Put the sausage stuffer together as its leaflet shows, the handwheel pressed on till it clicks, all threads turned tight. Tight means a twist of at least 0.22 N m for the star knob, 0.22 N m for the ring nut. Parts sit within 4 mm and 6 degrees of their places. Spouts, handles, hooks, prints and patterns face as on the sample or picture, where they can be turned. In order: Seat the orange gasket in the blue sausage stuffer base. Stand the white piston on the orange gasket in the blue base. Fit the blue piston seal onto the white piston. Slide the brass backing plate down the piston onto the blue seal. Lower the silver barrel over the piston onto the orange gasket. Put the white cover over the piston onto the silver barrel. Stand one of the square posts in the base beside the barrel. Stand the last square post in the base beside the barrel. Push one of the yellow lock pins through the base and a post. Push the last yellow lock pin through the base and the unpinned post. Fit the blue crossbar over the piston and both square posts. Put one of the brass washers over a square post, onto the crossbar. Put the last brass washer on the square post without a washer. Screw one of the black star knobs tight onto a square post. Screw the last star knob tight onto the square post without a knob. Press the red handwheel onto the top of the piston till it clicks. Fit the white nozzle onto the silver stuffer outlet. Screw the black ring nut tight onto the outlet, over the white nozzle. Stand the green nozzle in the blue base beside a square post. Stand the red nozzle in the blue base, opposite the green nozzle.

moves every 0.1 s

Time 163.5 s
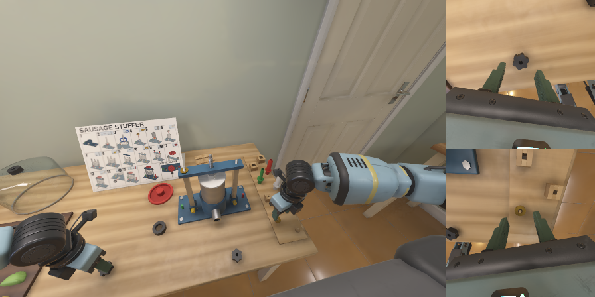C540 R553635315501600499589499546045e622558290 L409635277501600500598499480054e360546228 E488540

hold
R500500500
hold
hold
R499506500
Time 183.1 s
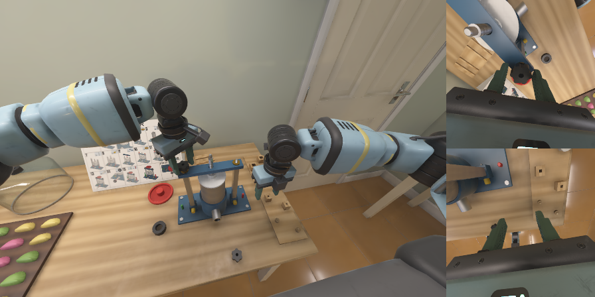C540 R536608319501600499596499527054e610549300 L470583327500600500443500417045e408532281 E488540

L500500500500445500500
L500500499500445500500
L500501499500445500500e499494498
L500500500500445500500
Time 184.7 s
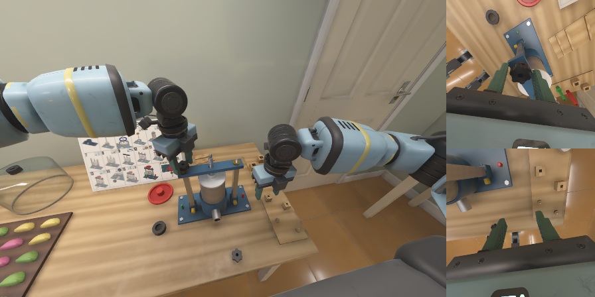C540 R536608319501600499596499527054e610549300 L470583327500600500541500591045e411519278 E488540

L500500500500465500478
L500501500500480500500
L500500500500493500500
hold
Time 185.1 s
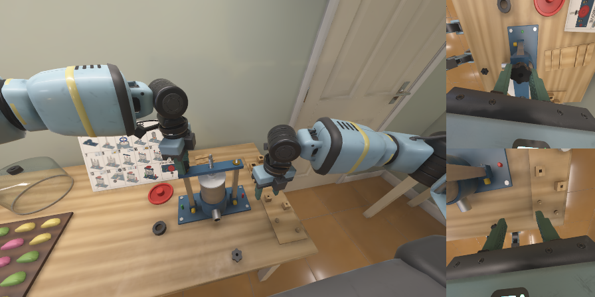C540 R536608319501600499596499527054e610549300 L470584327500600500508500600032e411518278 E488540

L500500500500504500500
L500500500500523500500
L500500500500544500500e498505501
L500500500500554500500
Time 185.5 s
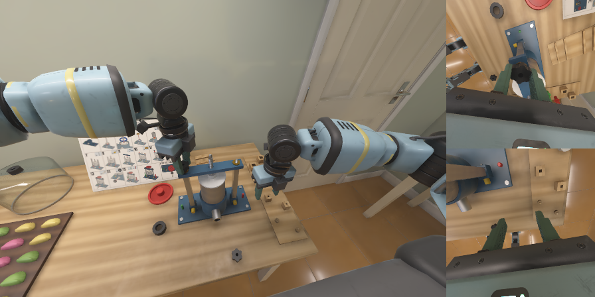C540 R536608319501600499596499527054e610549300 L470584327500600500541500591032e411520279 E488540

L500500500500555500500
L500500500500555500500e497508501
L500500500500556500500
L500500500500555500500
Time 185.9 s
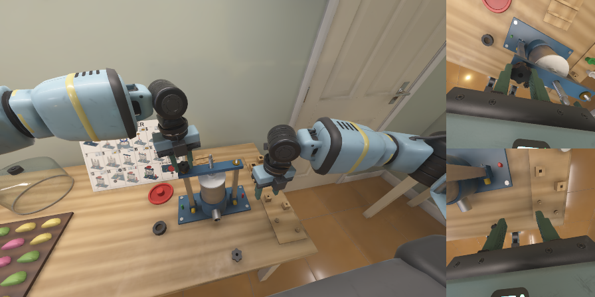C540 R536608319501600499596499527054e610549300 L470584327500600500595500531032e409524280 E488540

L500500500500555500500e498507501
L500500500500555500500
L500500500500555500500e499505501
L500500500500555500500
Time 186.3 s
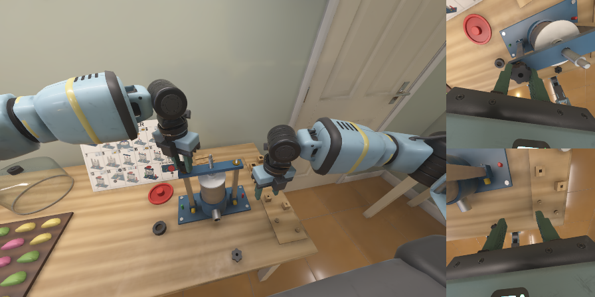C540 R536608319501600499596499527054e610549300 L470584327500600500587500451032e409527280 E488540

L500500500500555500500
L500500501500555500500e500504501
L500500501500555500500
L500500500500556500500
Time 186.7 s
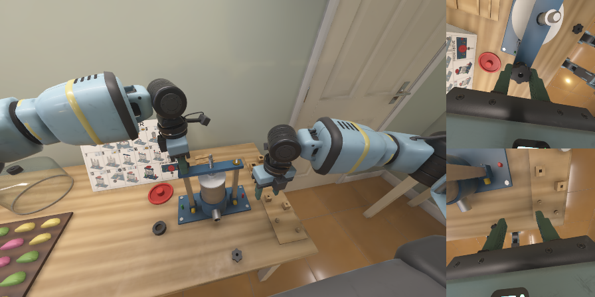C540 R536608319501600499596499527054e610549300 L470584327501600500523499403032e408529280 E488540

L500499500500555500500e500504501
L500499500500556500500
L501499500501555500500
L501499500501555500500e499504500
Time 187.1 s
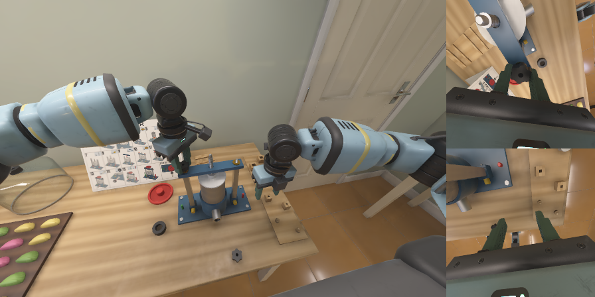C540 R536608319501600499596499527054e610549300 L470583327501600500443500418032e408532281 E488540

L500499500500555500500
L500500501500556500500e500502500
L500500501500555500500
L501500500500555500500
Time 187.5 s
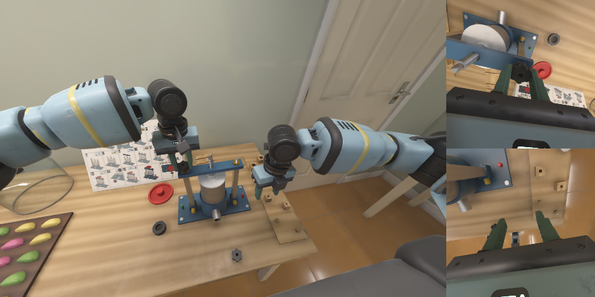C540 R536608319501600499596499527054e610549300 L470584328501600499401500486032e408533281 E488540

L500500500501554500500e499502500
L500500500501546500500
L500500500500536500500
L500499500500520500500
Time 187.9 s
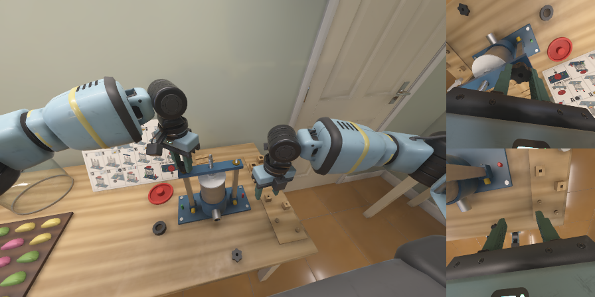C540 R536608319501600499596499527054e610549300 L470584327500600500415501552032e408535281 E488540

hold
hold
hold
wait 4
L500498500500500500513
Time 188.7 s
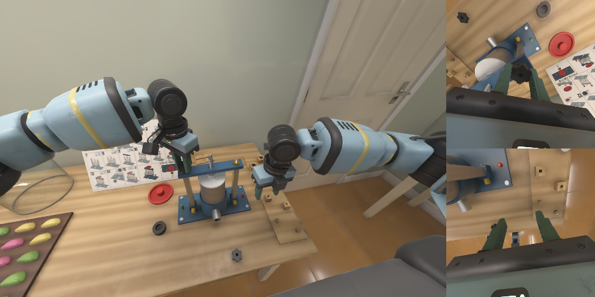C540 R536608319501600499596499527054e610549300 L470584327500600500418501557032e408535281 E488540

hold
hold
hold
L500501500500488500500
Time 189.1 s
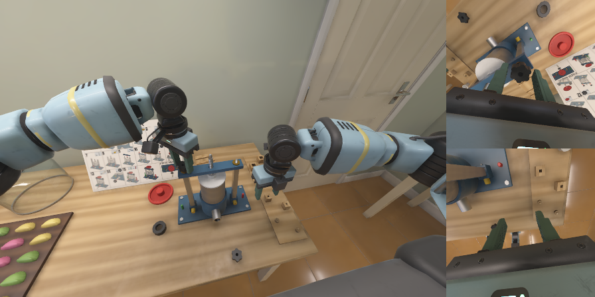C540 R536608319501600499596499527054e610549300 L470583327501600500418501557045e408535281 E488540

L500501500500466500500e499497499
L500500500500450500500
L500500500500445500500e501495500
L500500500500445500500
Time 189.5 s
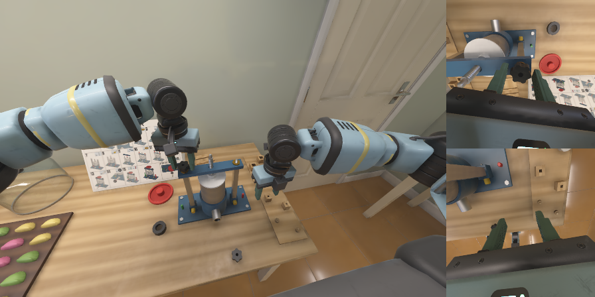C540 R536608319501600499596499527054e610549300 L470583327501600500400501496045e408533281 E488540

L500500500500445500500
L500500500500445500500e500495499
L500500500500445500500
L500499500500445500500
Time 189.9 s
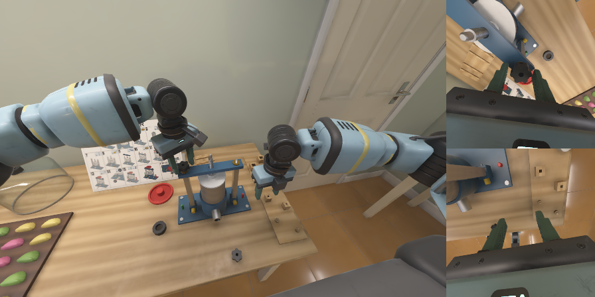C540 R536608319501600499596499527054e610549300 L470583328501600500435500424045e408532281 E488540

L500500499500445500500e500494499
L500500500500445500500
L500500500500445500500
L500500500500445500500e502494500
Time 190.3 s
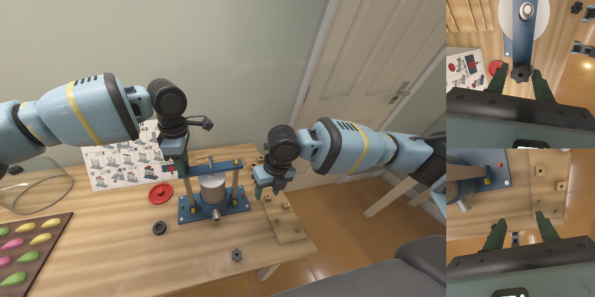C540 R536608319501600499596499527054e610549300 L470584327501600500513500401045e408530281 E488540

L500500500500445500500
L500499500500444500500e501493499
L500500500500444500500
L500500500500445500500e501494499
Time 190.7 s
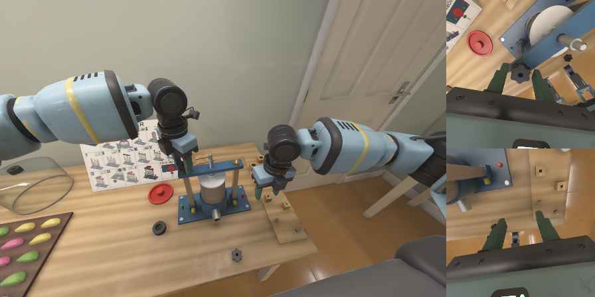C540 R536608319501600499596499527054e610549300 L470583327500600500582500443045e409527280 E488540

L500500500500445500500
L500500500500445500500e501492498
L500500500500445500500
L500499500500445500500e500491497
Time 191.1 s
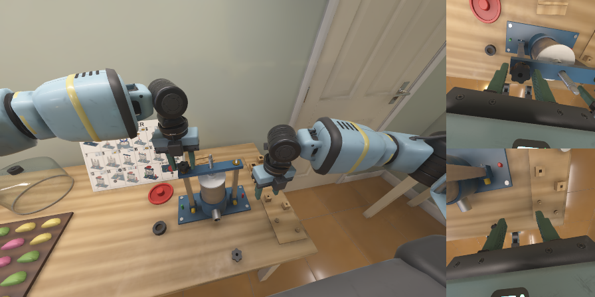C540 R536608319501600499596499527054e610549300 L470584327500600500598500522045e410524280 E488540

L500501500500445499500
L500500500500445500500e502491498
L500499500500445500500
L501499500500450500500
